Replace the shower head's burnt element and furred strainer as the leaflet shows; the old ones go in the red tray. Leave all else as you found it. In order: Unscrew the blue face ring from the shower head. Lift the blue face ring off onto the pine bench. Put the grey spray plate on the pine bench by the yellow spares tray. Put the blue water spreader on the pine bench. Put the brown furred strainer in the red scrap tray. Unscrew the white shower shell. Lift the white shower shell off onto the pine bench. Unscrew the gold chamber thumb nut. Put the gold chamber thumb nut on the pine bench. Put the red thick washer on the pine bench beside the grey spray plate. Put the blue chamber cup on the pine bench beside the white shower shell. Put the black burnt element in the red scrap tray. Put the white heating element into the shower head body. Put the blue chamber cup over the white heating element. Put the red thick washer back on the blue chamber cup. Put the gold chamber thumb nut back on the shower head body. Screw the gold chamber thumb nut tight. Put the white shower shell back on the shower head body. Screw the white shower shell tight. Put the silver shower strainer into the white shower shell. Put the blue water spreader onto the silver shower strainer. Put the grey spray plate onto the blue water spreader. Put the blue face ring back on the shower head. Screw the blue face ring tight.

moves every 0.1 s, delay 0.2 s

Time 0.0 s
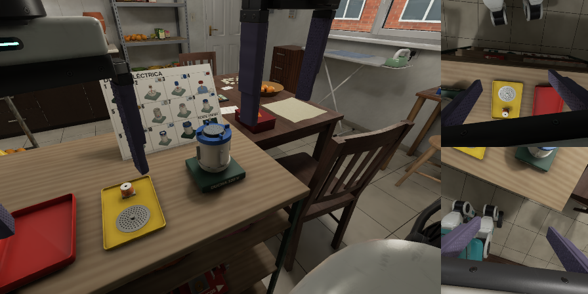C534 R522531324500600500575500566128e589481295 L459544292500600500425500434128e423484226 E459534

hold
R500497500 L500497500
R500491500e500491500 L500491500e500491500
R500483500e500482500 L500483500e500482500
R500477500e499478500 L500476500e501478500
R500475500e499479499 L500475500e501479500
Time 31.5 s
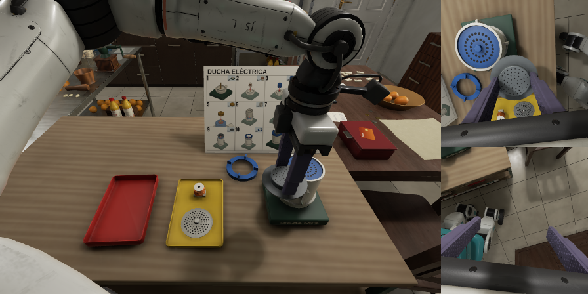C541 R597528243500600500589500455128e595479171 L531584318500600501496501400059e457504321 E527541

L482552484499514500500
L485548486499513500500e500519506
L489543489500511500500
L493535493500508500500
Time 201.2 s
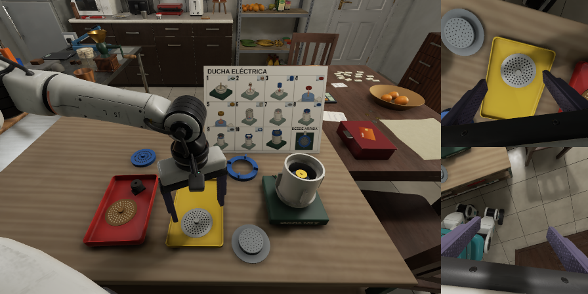C541 R597528243500600500589500455128e595479171 L485614320501600500408501462107e411531322 E527541

hold
hold
L500500500500500500460
L500500500500500500460
L500500500500500500460
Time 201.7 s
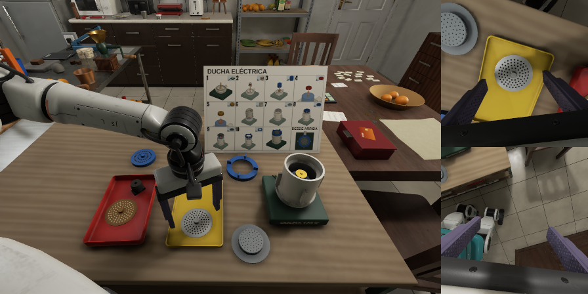C541 R597528243500600500589500455128e595479171 L483616319500600500409500459107e410533321 E527541

L500500500500500500460
L500500500500500500460
L500500500500500500463
hold
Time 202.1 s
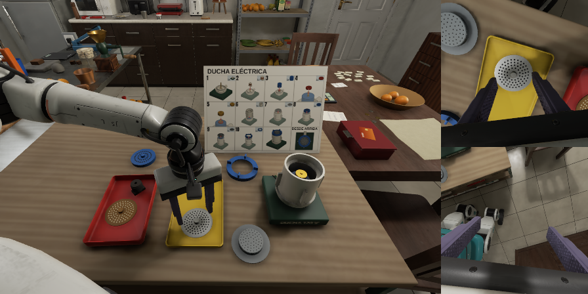C541 R597528243500600500589500455128e595479171 L483616319500600500409500459067e410534321 E527541

hold
hold
hold
L500501500
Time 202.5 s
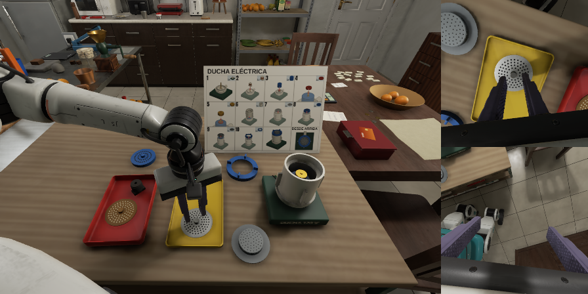C541 R597528243500600500589500455128e595479171 L483616319500600500409500459030e410534321 E527541

L501508499
L502515499
L502516499
L501513499
L500507500
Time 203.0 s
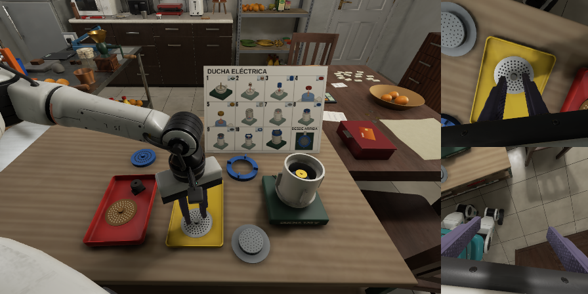C541 R597528243500600500589500455128e595479171 L484620319500600500409500459030e411535322 E527541

hold
hold
hold
L500500500500500500470
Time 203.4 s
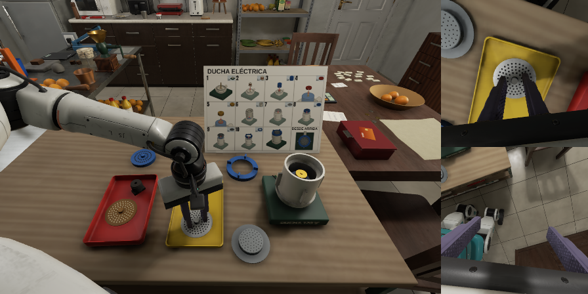C541 R597528243500600500589500455128e595479171 L484623319500600500409500459030e411537322 E527541

hold
hold
hold
hold
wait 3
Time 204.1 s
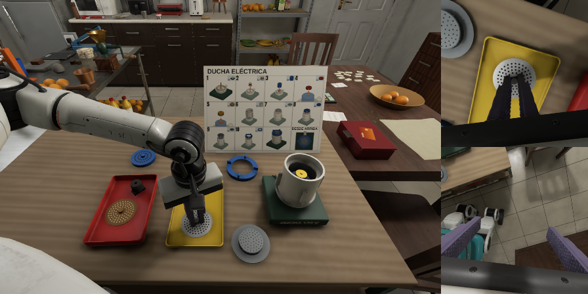C541 R597528243500600500589500455128e595479171 L484623319500600500409500459013e411537322 E527541

L502492500500497500500
L507479502500493500500
L517468504500487500500
L529463507500480500500
L538462510500477500500e536481511
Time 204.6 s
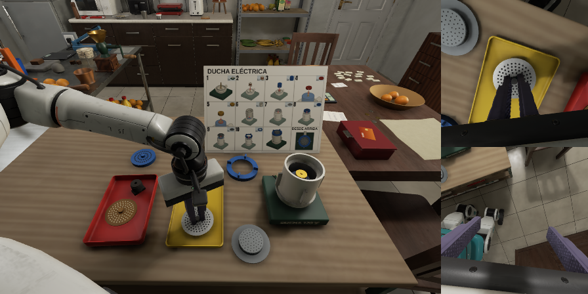C541 R597528243500600500589500455128e595479171 L485619319500600500411500454012e412535322 E527541

L541463511500476500500e539478509
L542463511500475500500
L542463510500475500500
L544465511501476499500
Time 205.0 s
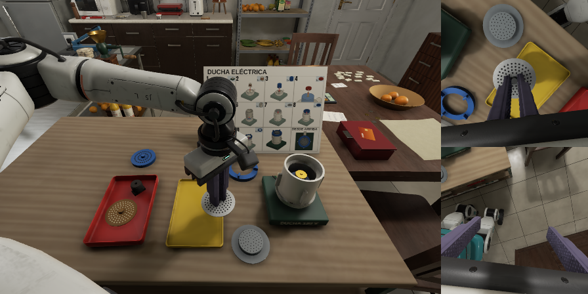C541 R597528243500600500589500455128e595479171 L500603323500600500431499428012e426527327 E527541

L546469512501476499500
L549474512500475500500
L551480512500475500500
L552488513501476499500
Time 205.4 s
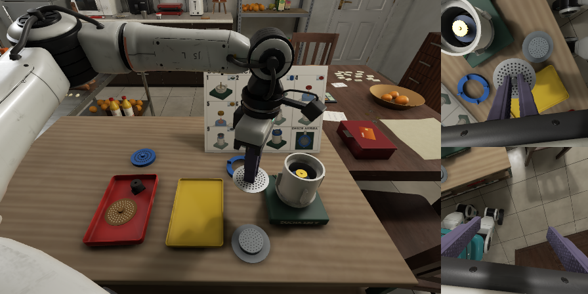C541 R597527243500600500589500455128e595478171 L519587328500600500463499407012e445519327 E527541

L550495514502478499500
L542504512502481499500
L530512508501485499500
L517513506501490499500
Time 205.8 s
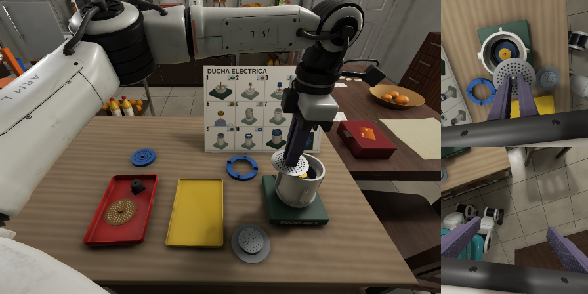C541 R597527243500600500589500455128e595478171 L542581333499600499498499400012e468517323 E527541

L506507504
L500502501501499500500
hold
hold
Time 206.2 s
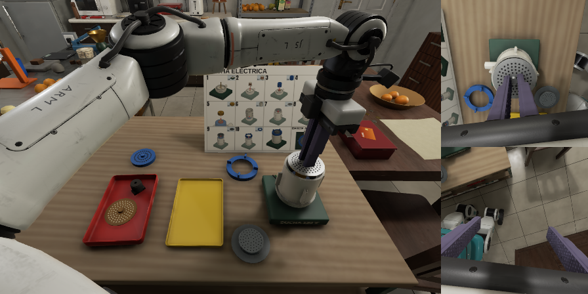C541 R597527243500600500589500455128e595478171 L551585336500600500514500401012e477520319 E527541

L500506500
L500510500
L499508500
hold
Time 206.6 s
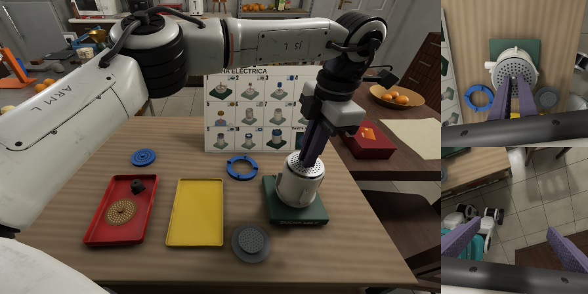C541 R597527243500600500589500455128e595479171 L550586336500600500515500401012e477520320 E527541

hold
hold
L500504500
L500509500
L500510500
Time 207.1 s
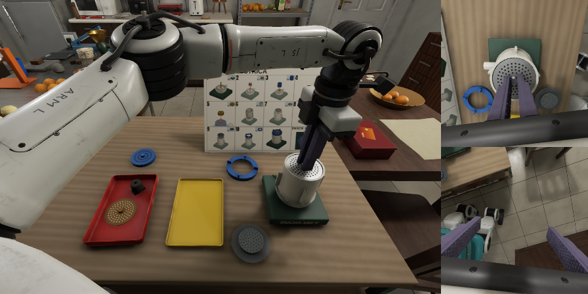C541 R597527243500600500589500455128e595478171 L550588336500600500515500401012e477521320 E527541

L500508500
hold
hold
hold
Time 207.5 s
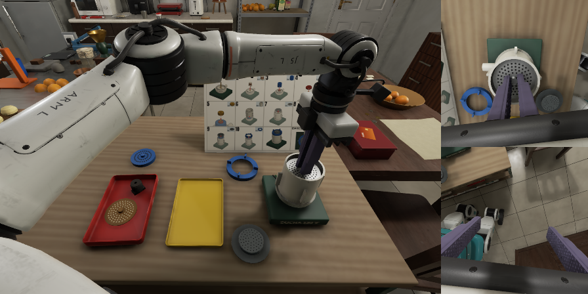C541 R597527243500600500589500455128e595478171 L550591335500600500515500401013e477523320 E527541

L500502500500500500517
hold
hold
hold
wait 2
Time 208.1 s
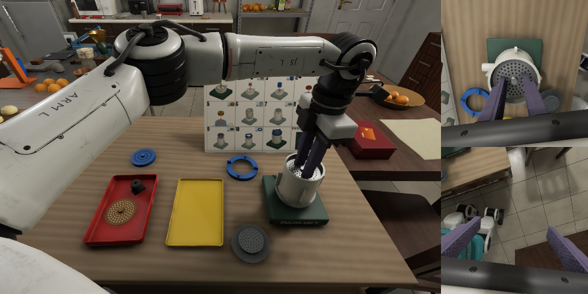C541 R597527243500600500589500455128e595479171 L550592335500600500515500401029e477523320 E527541

L500495500
L500487500
L494481503500498500500
L483480507500495500500
L468485513500493500500
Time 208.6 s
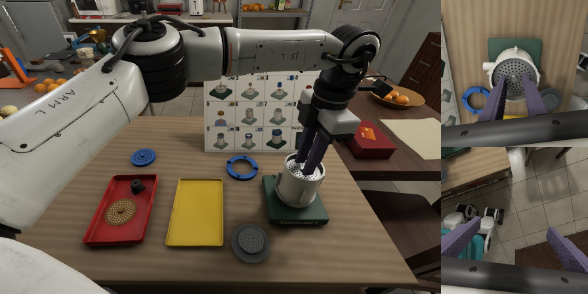C541 R597527243500600500589500455128e595478171 L550588336500600500515500401029e477522320 E527541

L454495517499490500500e455491513
L446502520499489500500e448496513
L444507521500489500500e447500510
L444511520500489500500e449505507
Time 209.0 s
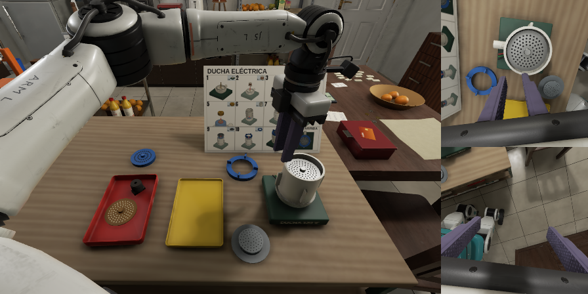C541 R597528243500600500589500455128e595479171 L534584342500600500527500404029e464518324 E527541

L445513520499488501500e452507503
L445515520499488501500
L446516520500489501500
L446516520500489501500
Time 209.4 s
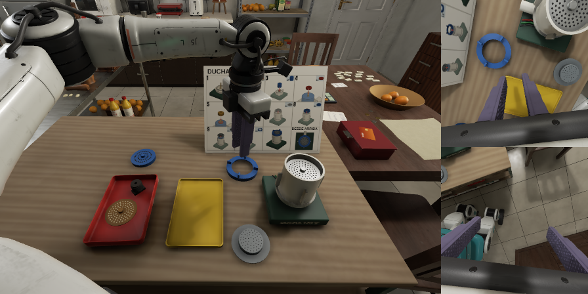C541 R597528243500600500589500455128e595479171 L510589351500600500544500410029e441519327 E527541

L445515521500489500500
L445515520500489500500
L445516520500488501500
L446516520500488501500e470506488
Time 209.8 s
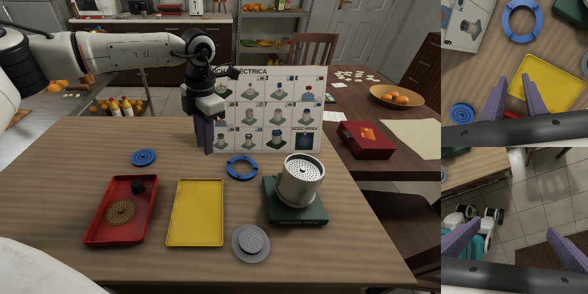C541 R597528243500600500589500455128e595479171 L485596360501600500558500419029e421524325 E527541

L446515521500489501500
L446514521500489500500
L445516520500489500500
L446517520500489501500
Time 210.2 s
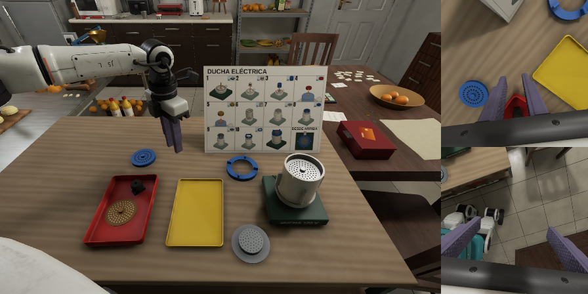C541 R597528243500600500589500455128e595479171 L462602369500600500572500430029e407528320 E527541

L448517520500489501500
L455519517501490500500
L467522512501491500500
L481518507501494501500
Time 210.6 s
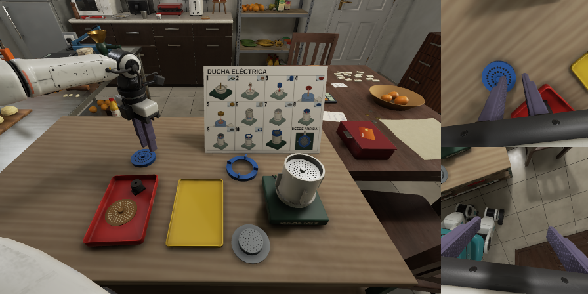C541 R597528243500600500589500455128e595479171 L438610378500600499582499443029e399532315 E527541

L493509503
hold
L500500500
hold
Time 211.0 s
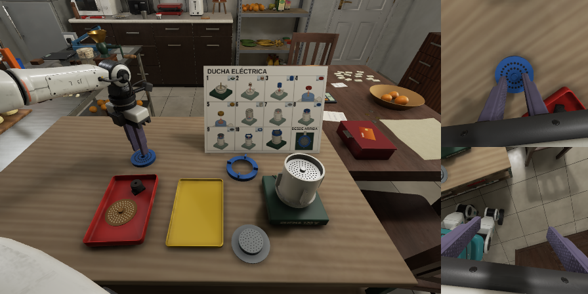C541 R597528243500600500589500455128e595479171 L431616380500600500586500449029e398535314 E527541

L500506500
L500517500
L500519500
L500510500
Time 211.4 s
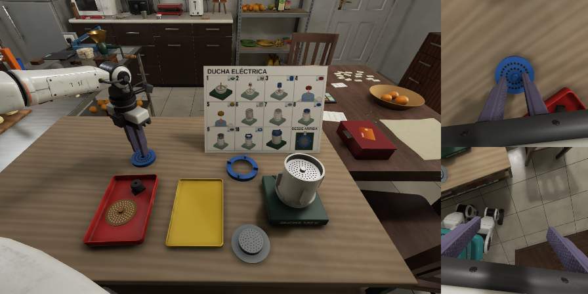C541 R597528243500600500589500455128e595479171 L431618380500600500586500449029e398535314 E527541

hold
hold
hold
L499500500500500500470
hold
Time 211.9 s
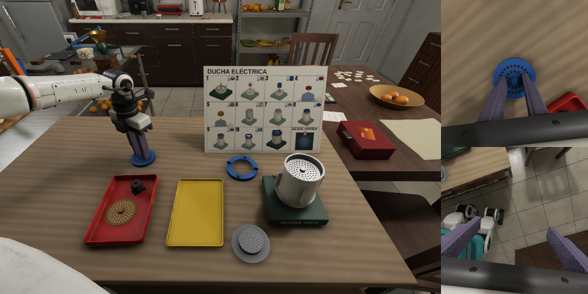C541 R597528243500600500589500455128e595479171 L431622380500600500586500449029e399536315 E527541

hold
hold
hold
hold
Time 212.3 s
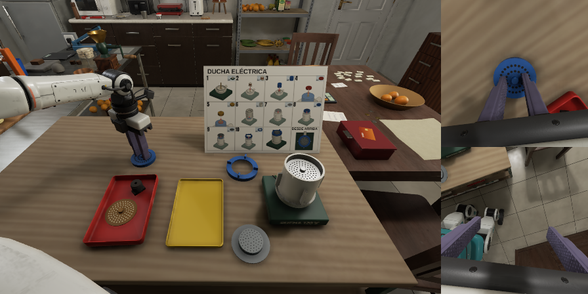C541 R597528243500600500589500455128e595479171 L431622380500600500586500449019e398536315 E527541

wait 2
L506494497500502500500
L517482494500505500500e501491500
L531474489500507500500e504489503
L545474484499510500500e509488505
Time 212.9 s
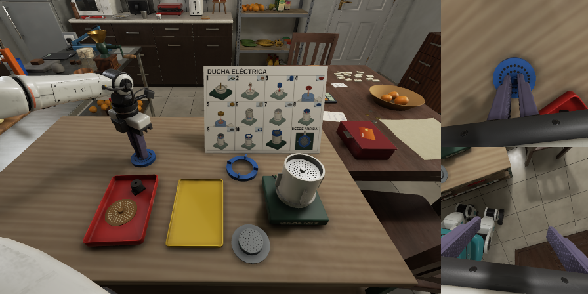C541 R597528243500600500589500455128e595479171 L432621380500600500586500448012e398536315 E527541

L552477481499511500500
L555478480499511500500
L555478480500511499500
L555478479500512499500
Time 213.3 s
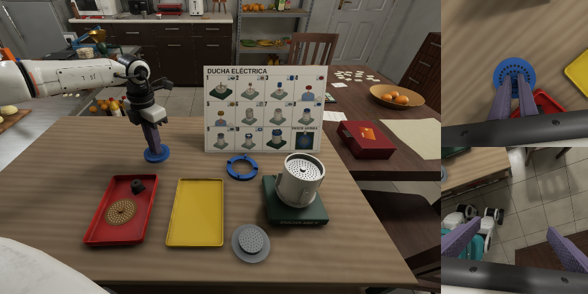C541 R597527243500600500589500455128e595478171 L449610373499600500578501437012e402531317 E527541

L555478479499512500500
L556479480499511500500e534487513
L555479480500511500500e535486511
L555479480500511499500e536487509
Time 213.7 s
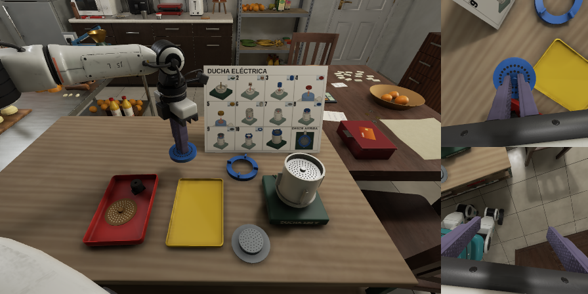C541 R597527243500600500589500455128e595478171 L474600364500600500565500424012e412527322 E527541

L555479479500511499500
L555479480500512500500
L555479480500512500500
L555479480500511499500
